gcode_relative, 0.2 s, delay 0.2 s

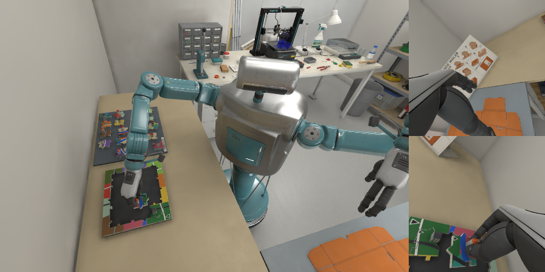R 676 -176 887, 1 0 -100, 93 37 1, 2, tips 15 34 125, 16 57 126, 7 45 65. L 360 422 1127, 0 0 -100, -100 0 0, 96, tips 15 12 123, 21 -106 124, 4 -106 125. Base. Camera 863 223 1578, -62 -40 -68, -58 81 5

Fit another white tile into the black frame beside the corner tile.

T1 G91 G1 X1.1 Y1.3 Z-14.6 A0.3 B0.3 C0.2 S0.0
